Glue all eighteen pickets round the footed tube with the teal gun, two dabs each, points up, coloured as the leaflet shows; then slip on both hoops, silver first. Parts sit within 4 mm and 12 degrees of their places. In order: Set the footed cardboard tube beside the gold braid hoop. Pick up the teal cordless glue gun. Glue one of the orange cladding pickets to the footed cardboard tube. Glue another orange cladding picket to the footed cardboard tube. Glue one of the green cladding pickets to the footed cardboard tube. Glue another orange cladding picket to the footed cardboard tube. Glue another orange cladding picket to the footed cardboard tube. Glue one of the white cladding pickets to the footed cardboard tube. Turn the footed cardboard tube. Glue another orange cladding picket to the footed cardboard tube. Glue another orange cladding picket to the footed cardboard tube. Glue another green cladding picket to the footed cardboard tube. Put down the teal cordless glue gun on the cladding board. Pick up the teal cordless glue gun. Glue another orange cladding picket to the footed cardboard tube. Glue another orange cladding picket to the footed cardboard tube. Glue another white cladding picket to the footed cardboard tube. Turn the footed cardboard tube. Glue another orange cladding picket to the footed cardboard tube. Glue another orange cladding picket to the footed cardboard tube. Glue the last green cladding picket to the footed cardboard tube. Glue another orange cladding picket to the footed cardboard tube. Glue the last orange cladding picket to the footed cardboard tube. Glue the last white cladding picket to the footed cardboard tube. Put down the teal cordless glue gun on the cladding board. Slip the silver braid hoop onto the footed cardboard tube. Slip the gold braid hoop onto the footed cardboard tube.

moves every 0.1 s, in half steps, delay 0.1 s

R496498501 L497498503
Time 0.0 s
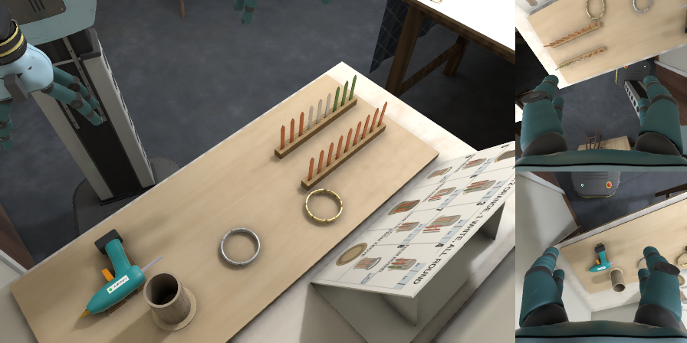C555 R416614360500600500594500535112t519434631i519566631m481566631r481434631e340569352 L506592401500600500406500465112t519566631i519434631m481434631r481566631e487554473

B501503501
B502511503
B504522505
L505502503 B505533508
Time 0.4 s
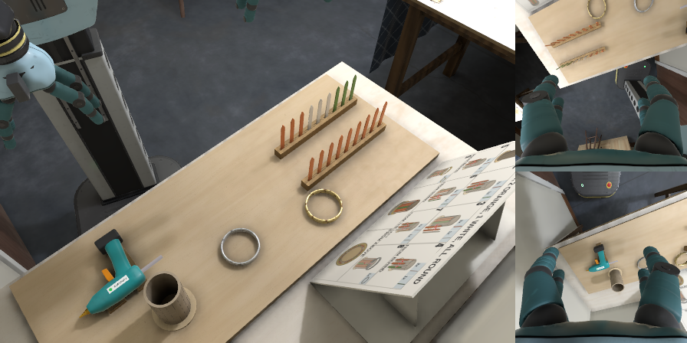C555 R419614360500600500594500535112t519434631i519566631m481566631r481434631e345569353 L509591402500600500407500464112t519566631i519434631m481434631r481566631e491554475

B507542510
B508550512
R503500505 B509555514
B509558515
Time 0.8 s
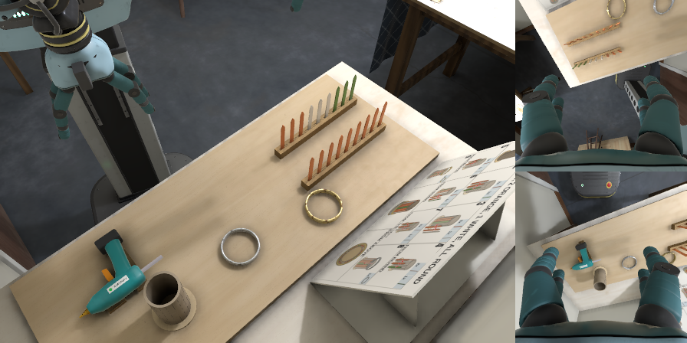C555 R443614366500600500592500538112t519434631i519566631m481566631r481434631e368569356 L532592411500600500408500461112t519566631i519434631m481434631r481566631e509554482

B509558514
B509556513
B508551513
B507544512
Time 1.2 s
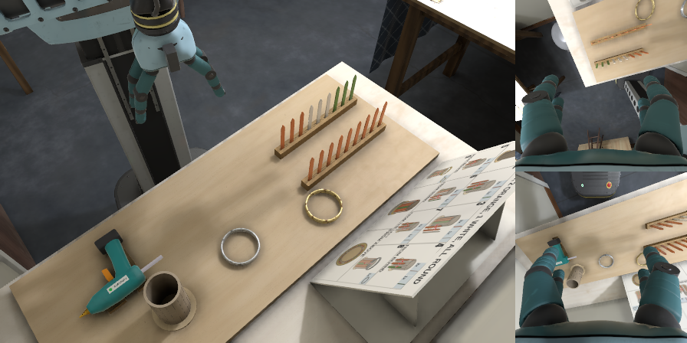C555 R470614374500600500591500542112t519434631i519566631m481566631r481434631e394569360 L556592422500600500409500458112t519566631i519434631m481434631r481566631e530554492

B506536509
B504526506
B502514503
hold
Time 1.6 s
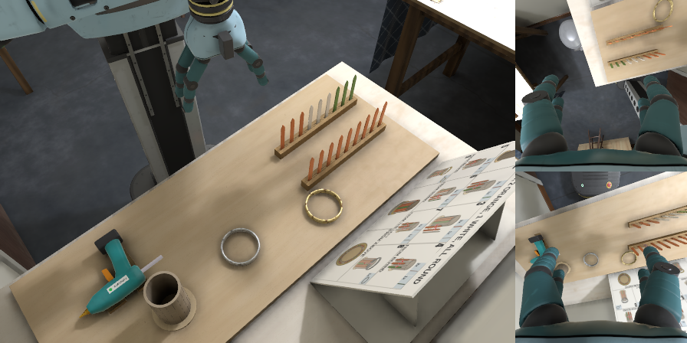C555 R482614378500600500590500544112t519434631i519566631m481566631r481434631e405569363 L568592428500600500410500456112t519566631i519434631m481434631r481566631e540554497

hold
hold
hold
R505500503
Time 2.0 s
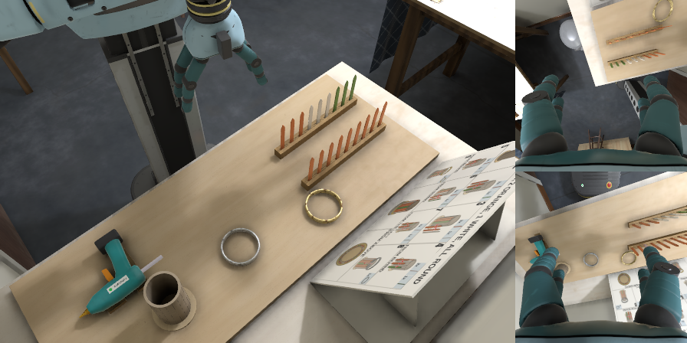C555 R481614378500600500590500544112t519434631i519566631m481566631r481434631e407569363 L566591428500600500410500456112t519566631i519434631m481434631r481566631e541554498

hold
hold
hold
hold
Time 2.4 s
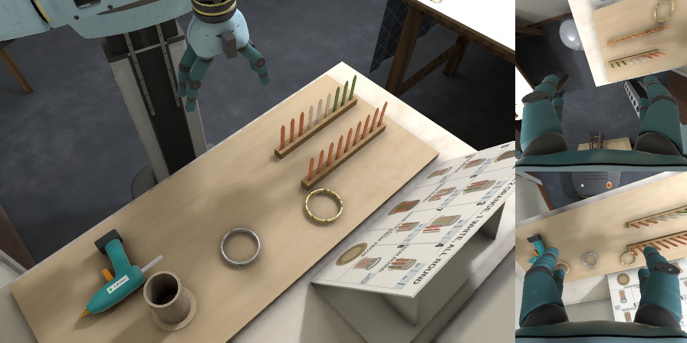C555 R482614378500600500590500544112t519434631i519566631m481566631r481434631e407569363 L568592428500600500410500456112t519566631i519434631m481434631r481566631e541554498

L496498501
hold
hold
L496500501
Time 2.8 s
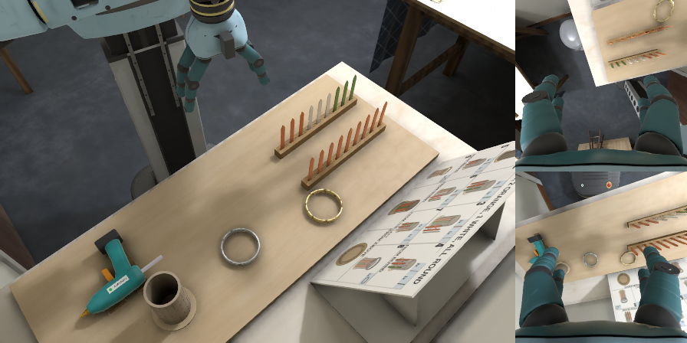C555 R482614378500600500590500544112t519434631i519566631m481566631r481434631e407569363 L568592428500600500410500456112t519566631i519434631m481434631r481566631e541554498

L488504494495496505500
L477514481489488515500
L461528466482476527500e509514502
L445538449475462543500e511520502
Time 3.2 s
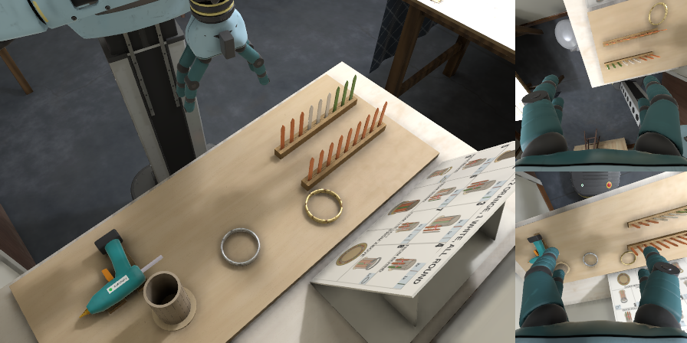C555 R482614378500600500590500544112t519434631i519566631m481566631r481434631e407569363 L566593426495600496412494453112t519566631i519434631m481434631r481566631e541555498

L429540432468448559500e513528505
L413532416467432578500e518538506
L402518404472418599500e522548507
L401500393481402621500e524556507
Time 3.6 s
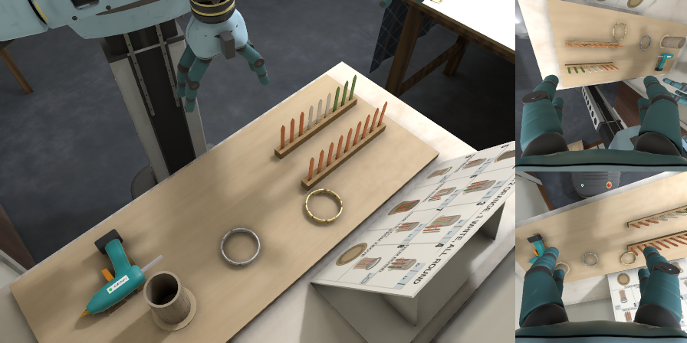C555 R482614378500600500590500544112t519434631i519566631m481566631r481434631e407569363 L553600413466590473440457432112t519566631i519434631m481434631r481566631e543559499

L412480387493392645500e524564507
L440464383511384670500
L477458384531382696500
L519472389551386720500
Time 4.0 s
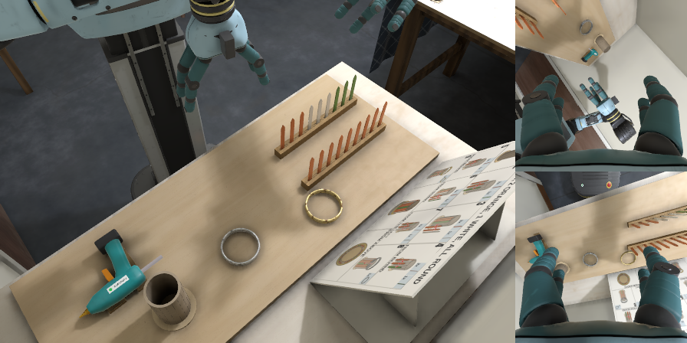C555 R482614378500600500590500544112t519434631i519566631m481566631r481434631e407569363 L538594390435534433552455427112t519566631i519434631m481434631r481566631e548572500

L557508399568394741500
L581566414582404758500
L578634431591414770500
L553700453598422773500
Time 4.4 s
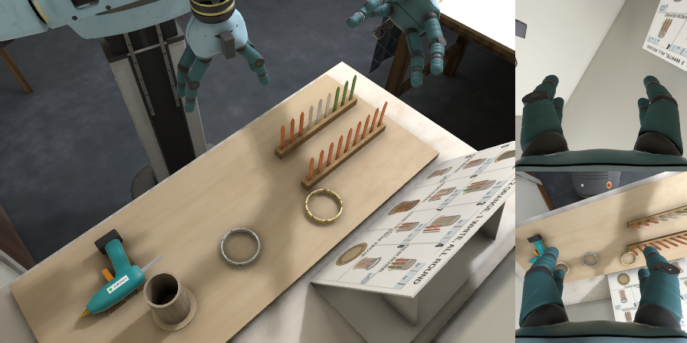C555 R482614378500600500590500544112t519434631i519566631m481566631r481434631e407569363 L548597375464496407565570471112t519566631i519434631m481434631r481566631e551582499

L511734477603426757500
L481714498602432708500
L468652514598448638500e505534476
L467584526589474576500
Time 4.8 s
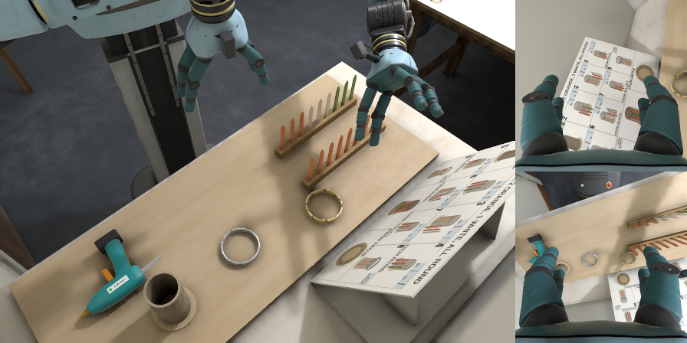C555 R482614378500600500590500544112t519434631i519566631m481566631r481434631e407569363 L552637371496535407429565528112t519566631i519434631m481434631r481566631e551599496

L466530539579496539500
L458502549569512525500e507494478
L448484557562522520500e507492478
L440472561554530518500e507490478
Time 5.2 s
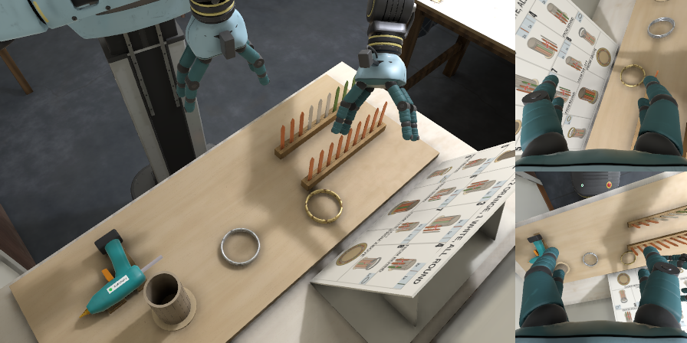C555 R482614378500600500590500544112t519434631i519566631m481566631r481434631e407569363 L546642379484570430419532550112t519566631i519434631m481434631r481566631e553597493

L441464563547532518500
L444462560539534516500
L451462554532532515500
L459466546525528511500
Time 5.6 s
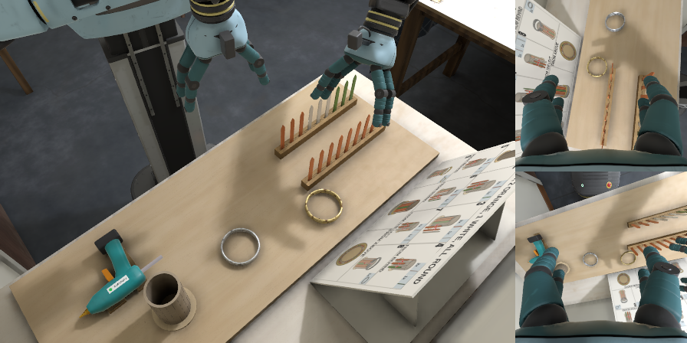C555 R482614378500600500590500544112t519434631i519566631m481566631r481434631e407569363 L537637388467581452427511568112t519566631i519434631m481434631r481566631e553596492

L472474537518520508500e504496489
L483482523511512504500
L493492512505506503500
hold
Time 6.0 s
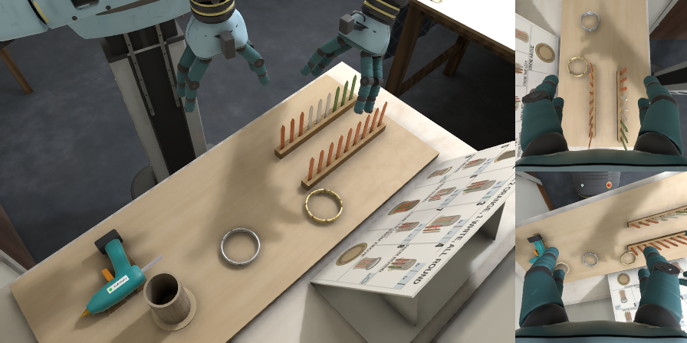C555 R482614378500600500590500544112t519434631i519566631m481566631r481434631e407569363 L532633395459584464435500576112t519566631i519434631m481434631r481566631e553595491

hold
L498498500
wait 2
L496498501
L494498501
L492496502
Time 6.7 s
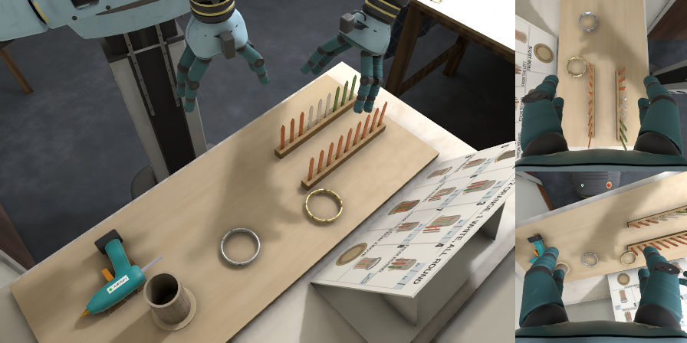C555 R482614378500600500590500544112t519434631i519566631m481566631r481434631e407569363 L532633395458584465436500576112t519566631i519434631m481434631r481566631e554595490

hold
hold
hold
hold
R498500499
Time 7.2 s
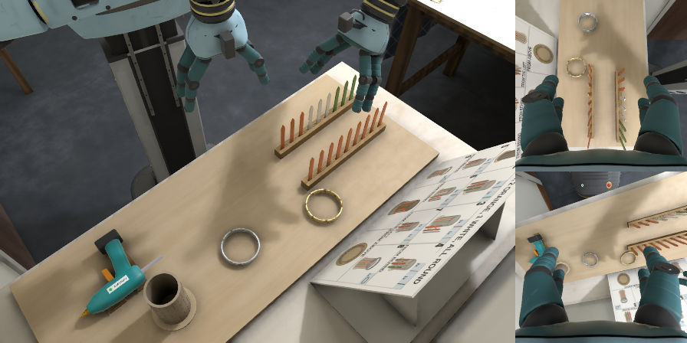C555 R482614378500600500590500544112t519434631i519566631m481566631r481434631e407569363 L531632395458584465436500576112t519566631i519434631m481434631r481566631e554595490

R502506491495504497500
R508512480490508494500
R514520464483512490500
R521528450478514485500e499516494
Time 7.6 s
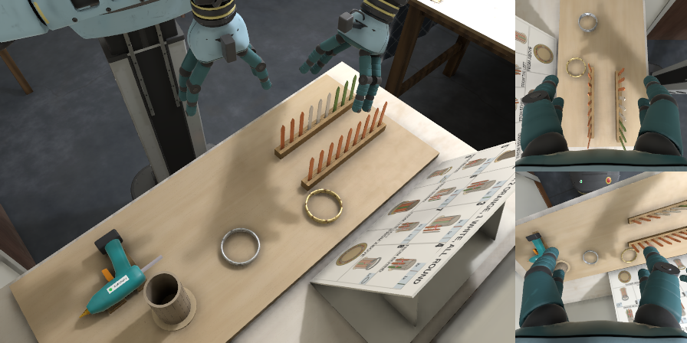C555 R483615376502600497591500541112t519434631i519566631m481566631r481434631e407570363 L531632395458584465435500576112t519566631i519434631m481434631r481566631e554595490

R526534434471518480500e498522492
R531536423464520476500e500526492
R537536411459520473500e498526492
R541536404454518468500e496530491
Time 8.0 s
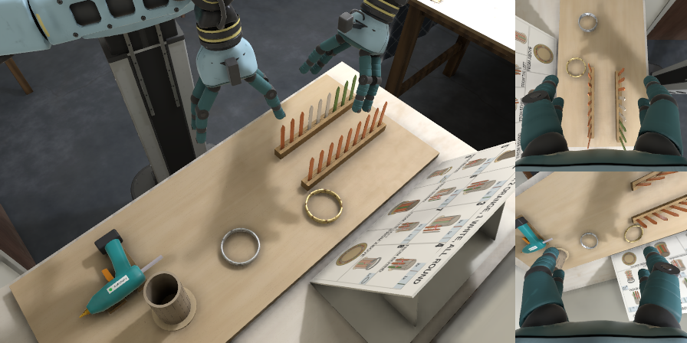C555 R488621364511597479595496531112t519434631i519566631m481566631r481434631e407573362 L531632395458584465435500576112t519566631i519434631m481434631r481566631e554595490

R544532397450516462500e491532490
R546526397445510457500e493538489
R549518402442504452500e487538489
R552510414441496450500e487544489
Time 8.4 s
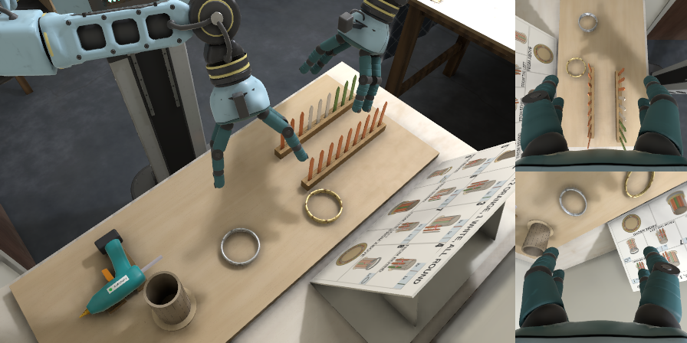C555 R497626345527583451595484526112t519434631i519566631m481566631r481434631e406578360 L531632395458584465435500576112t519566631i519434631m481434631r481566631e553595490

R555506434441486448500e485548489
R556502460441474448500
R557504489443462450500
R556510522448450454500
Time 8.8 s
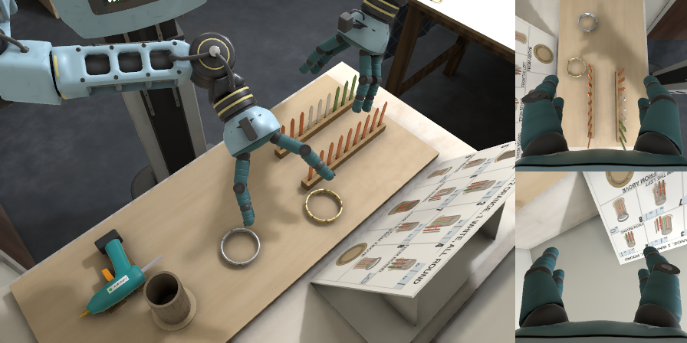C555 R507627333552550431585469542112t519434631i519566631m481566631r481434631e404585359 L531632395458584465436500576112t519566631i519434631m481434631r481566631e553595491

R552518558454438459500e480554494
R557504594466424459500e476552495
R559462614487410454500e468540493
R552424617507402459500e457530491
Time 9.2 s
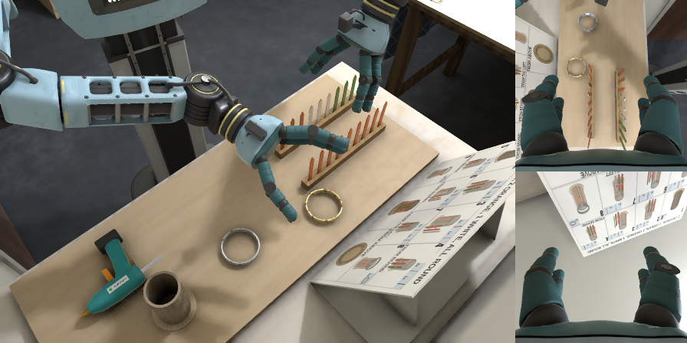C555 R520626346588514454548464580112t519434631i519566631m481566631r481434631e400596357 L531632395458584465436500576112t519566631i519434631m481434631r481566631e553595491

R525414607516402474500e453520490
R494432590513408495500e455520492
R464466566508420517500e451518493
R440502534503434538500e456524496
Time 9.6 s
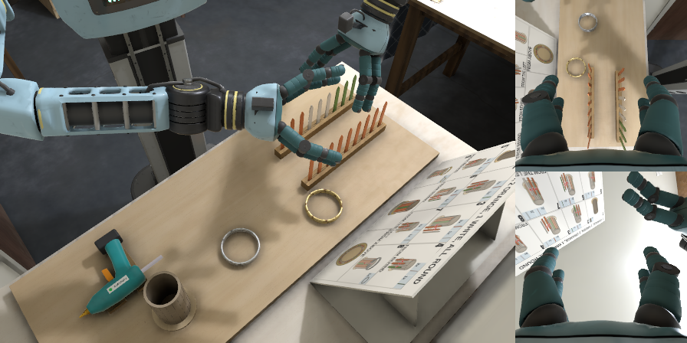C555 R524614362600507501502454589112t519434631i519566631m481566631r481434631e394597356 L531632395458584465436500576112t519566631i519434631m481434631r481566631e553595491

R420534502496450554500e456528498
R404556469493470567500e459526499
R389570437491488576500e459516499
R376574410490506580500e463514500
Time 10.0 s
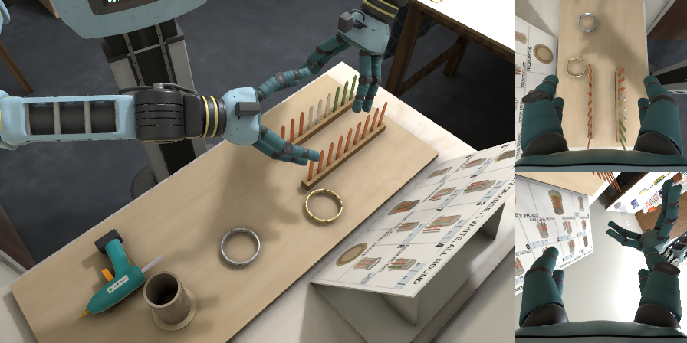C555 R510621363589537527493454588112t519434631i519566631m481566631r481434631e386600355 L531632395458584465436500576112t519566631i519434631m481434631r481566631e553595491

R366570391488520583500e469510501
R357560381488532581500e469504501
R353548378487542577500e471500500
R352534384488548571500e476502502
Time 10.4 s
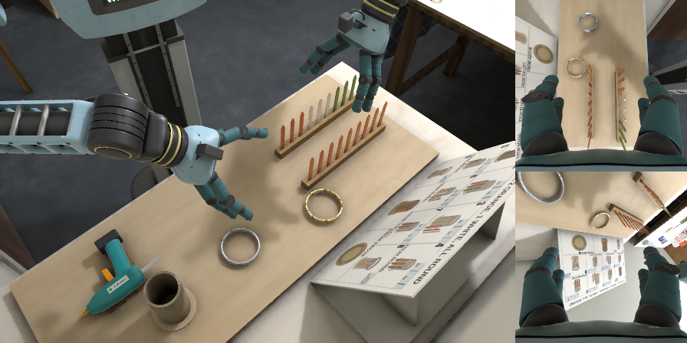C555 R487634344564575514524463590112t519434631i519566631m481566631r481434631e379602356 L531632395458584465436500576112t519566631i519434631m481434631r481566631e553595491

R357522396488552562500e478506503
R366510410490552554500e482504502
R378504426490548547500e486500501
R394498440493542539500e490500500
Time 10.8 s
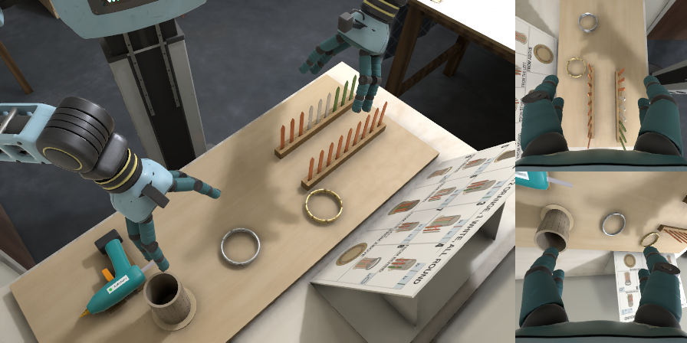C555 R460638325532594493562485577112t519434631i519566631m481566631r481434631e373603356 L531632395458584465436500576112t519566631i519434631m481434631r481566631e553595491

R414494456493534530500e492502502
R438494471495526522500
R461496482497516515500
L499500502
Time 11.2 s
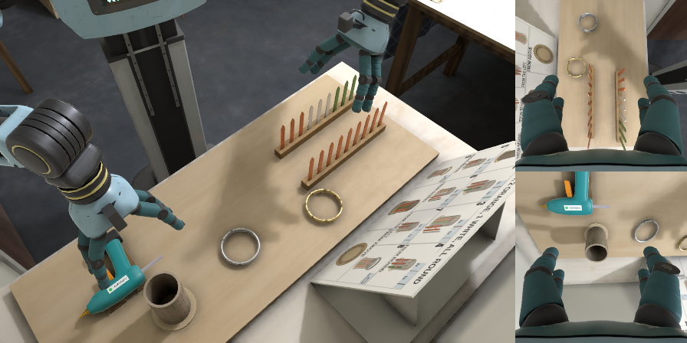C555 R449638318518597486575496566112t519434631i519566631m481566631r481434631e371603356 L531632395458584465436500576112t519566631i519434631m481434631r481566631e553595491

hold
hold
R497498503
hold
Rt500507500i500493500m500493500r500507500 Lt500493500i500507500m500507500r500493500
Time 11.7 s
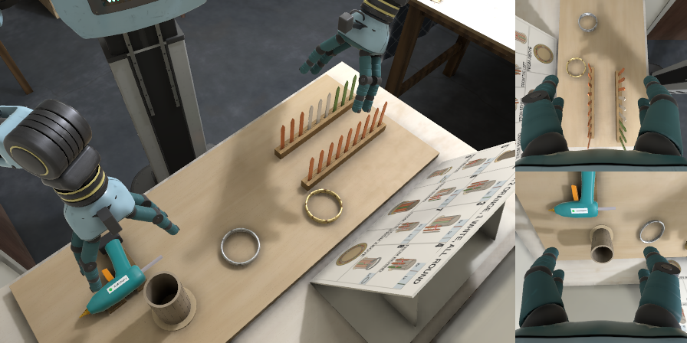C555 R447638318515598486576498565112t519434631i519566631m481566631r481434631e371602356 L531632395458584465436500576112t519566631i519434631m481434631r481566631e553595491

Rt500512500i500488500m500488500r500512500 Lt500488500i500512500m500512500r500488500
Rt500511500i500489500m500489500r500512500 Lt500489500i500512500m500512500r500488500
Rt500511500i500489500m500489500r500511500 Lt500489500i500511500m500511500r500489500
Rt500510500i500490500m500490500r500510500
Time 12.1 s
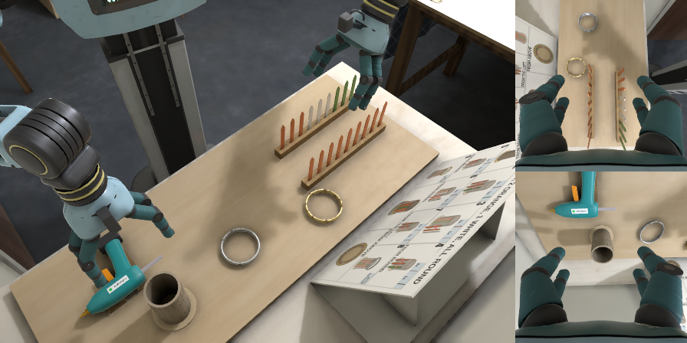C555 R447637318515598486576498565093t519446631i519555631m481555631r481446631e371602356 L531632395458584465436500576092t519554631i519445631m481445631r481554631e553595491

Rt500509501i500487501m500487501r500513501 Lt500491501i500514501m500514501r500486501
Rt500503500i500497500m500497500r500504500 Lt500496500i500504500m500504500r500496500
Rt500505500i500492500m500492500r500508500 Lt500500499i500500499m500500499r500500499
Rt500516498i500476497m500476497r500523497 Lt500488499i500518499m500518499r500482499
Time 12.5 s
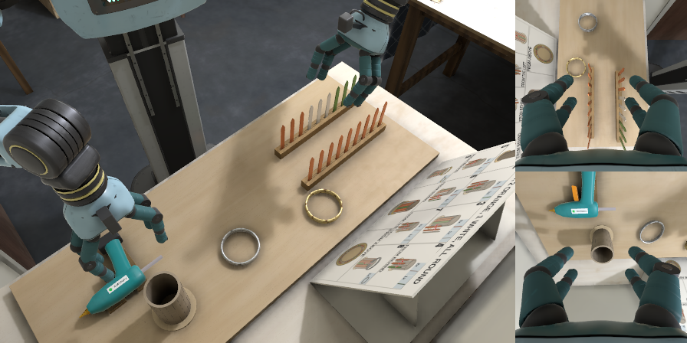C555 R447637318515598486576498565074t519455632i519545632m481545632r481456632e371602356 L531632395458584465436500576074t519546632i519455632m481455632r481545632e553595491

Rt500505499i500492499m500492499r500508499 Lt500499500i500502500m500502500r500498500
Rt500494499i500507499m500507499r500492499 Lt500502500i500498500m500498500r500502500
Rt500489500
Rr500489500 Lr500505499
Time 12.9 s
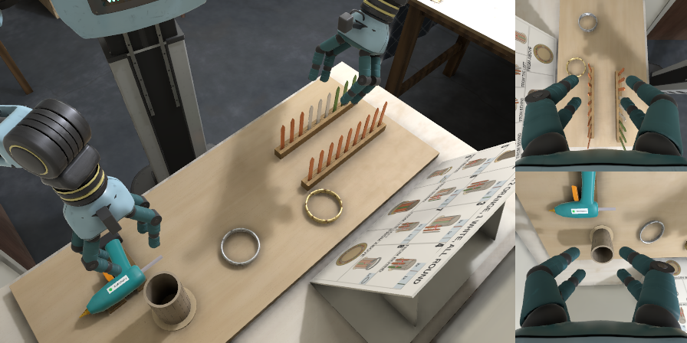C555 R447638318515598486576498565058t519461631i519535631m481535631r481465631e371602356 L531632395458584465436500576067t519543631i519459632m481459632r481540632e553595491

Ri500505500m500505500
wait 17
R497498503 L499500502
hold
hold
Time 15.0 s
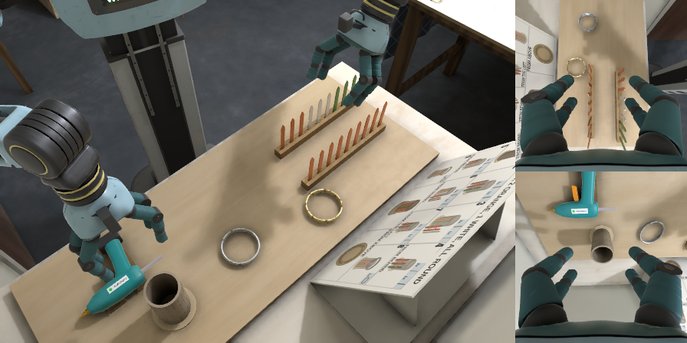C555 R447637318515598486576498565075t519454631i519545631m481545631r481455631e371602356 L531632395458584465436500576074t519546631i519455632m481455632r481545631e553595491

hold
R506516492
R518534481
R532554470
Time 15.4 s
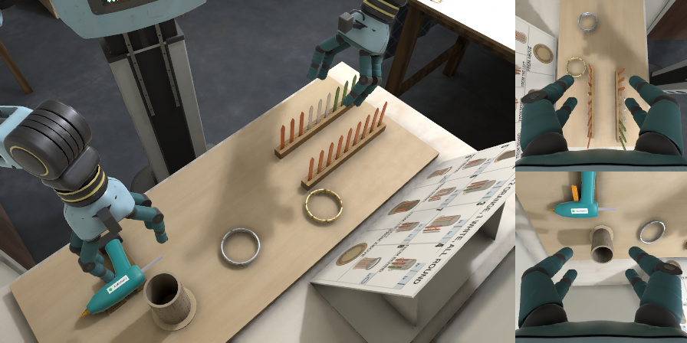C555 R448640317514598486576498565075t519454631i519545631m481545631r481455631e373603356 L531632395458584465435500576074t519546631i519455632m481455632r481545631e553595491

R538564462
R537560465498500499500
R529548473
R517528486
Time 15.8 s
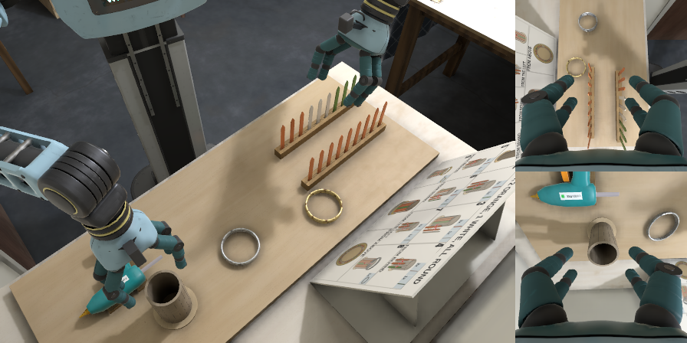C555 R454649311514598486576498565075t519454631i519545631m481545631r481455631e379605356 L532633395458584465435500576074t519546631i519455632m481455632r481545631e553595491

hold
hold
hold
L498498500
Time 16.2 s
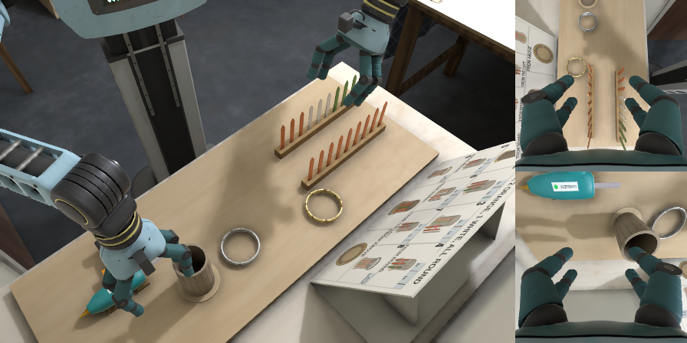C555 R456652310515598485576498565075t519454631i519545631m481545631r481455631e382606356 L531632395458584465436500576074t519546631i519455632m481455632r481545631e553595491

hold
hold
R509500514
R521500530501502498500
R538500547
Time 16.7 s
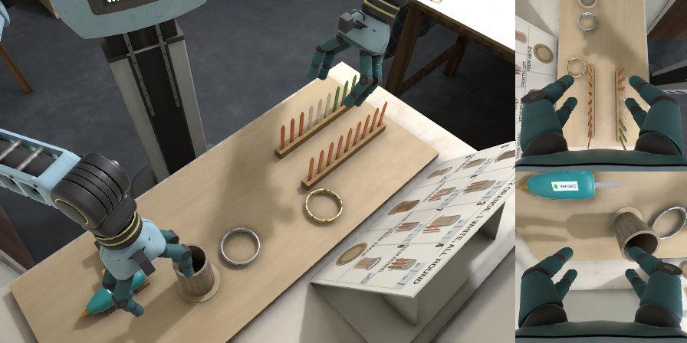C555 R457652310515598485576498565075t519454631i519545631m481545631r481454631e382607357 L531632395458584465436500576074t519546631i519455632m481455632r481545631e553595491

R546500555501500498500
R543500554
R535500543
R518498527
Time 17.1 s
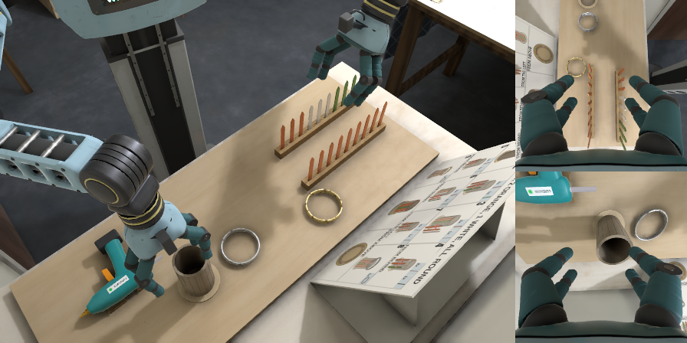C555 R464652319516598486577497564075t519454631i519545631m481545631r481454631e386608357 L532632395458584465436500576074t519546631i519455632m481455632r481545631e553595491

R507498513
hold
hold
hold
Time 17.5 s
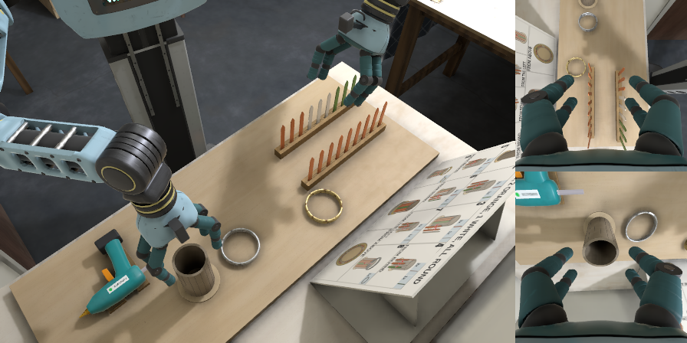C555 R466652321516598486576497564075t519454631i519545631m481545631r481454631e386608357 L532632395458584465436500576074t519546631i519455632m481455632r481545631e553595491

R497518503
R499536502
R497550503
R499548502
R497532503
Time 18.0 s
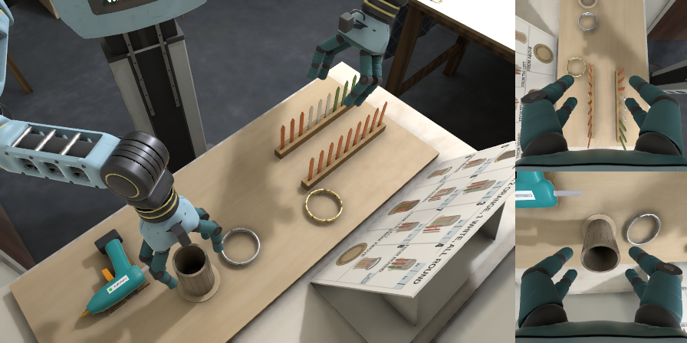C555 R466657321516598486577497564075t519454631i519545631m481545631r481454631e386610358 L532632395458584465436500576074t519546631i519455632m481455632r481545631e553595491

hold
hold
Rt500507500i500494500m500494500r500506500
Rt500513500i500488500m500488500r500512500
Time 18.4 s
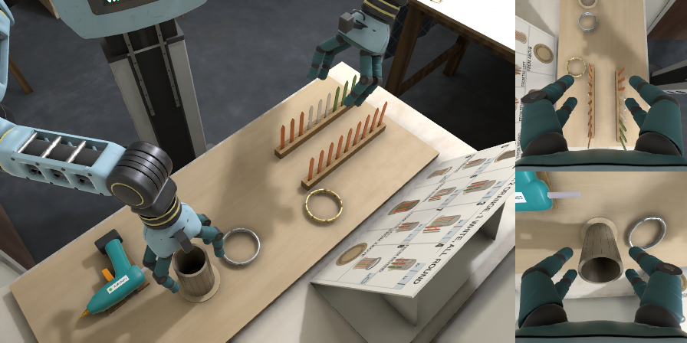C555 R466661322516598486576497564075t519454631i519545631m481545631r481454631e386611358 L532632395458584465436500576074t519546631i519455632m481455632r481545631e553595491

Rt500513500i500488500m500488500r500512500
Rt500503500i500497500m500497500r500503500
Rt500504499i500493499m500493499r500507499
Rt500508499i500488498m500488498r500512498
